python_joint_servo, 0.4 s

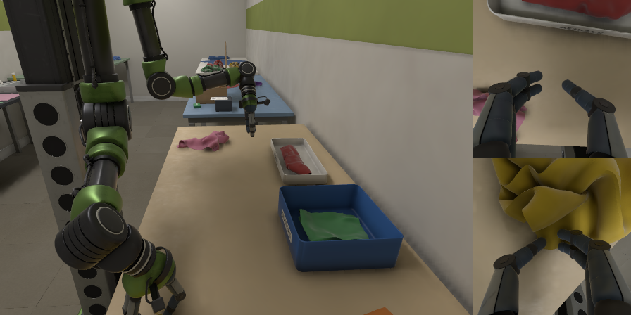R joints 77 -4 87 39 -94 74, 221 -528 17, 1 0 -100, -89 -46 0, 16, tips 0 -17 145, 12 16 146, -12 16 146. L joints 15 1 100 41 -104 82, 473 252 121, 9 0 -100, 0 -100 0, 30, tips 0 24 146, 12 -23 147, -12 -23 147. Torso joints 732. Base. Camera 352 -929 524, 5 91 -40, 100 -5 0
right.servo_j([1.351, -0.067, 1.520, 0.679, -1.641, 1.294])
right.gripper.move(0.016)
right.move_thumb(0.000, -0.017, 0.145)
right.move_index(0.012, 0.016, 0.146)
right.move_middle(-0.012, 0.016, 0.146)
left.servo_j([0.268, 0.010, 1.740, 0.718, -1.810, 1.424])
left.gripper.move(0.030)
left.move_thumb(0.000, 0.024, 0.146)
left.move_index(0.012, -0.023, 0.147)
left.move_middle(-0.012, -0.023, 0.147)
torso.move(0.732)
base.move(0.000, 0.000, 0.000)

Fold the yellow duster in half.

right.servo_j([1.365, -0.064, 1.510, 0.674, -1.645, 1.279])
right.gripper.move(0.006)
right.move_thumb(0.000, -0.012, 0.146)
right.move_index(0.012, 0.010, 0.147)
right.move_middle(-0.012, 0.011, 0.147)
left.servo_j([0.267, 0.010, 1.741, 0.718, -1.810, 1.425])
left.gripper.move(0.031)
left.move_thumb(0.000, 0.024, 0.145)
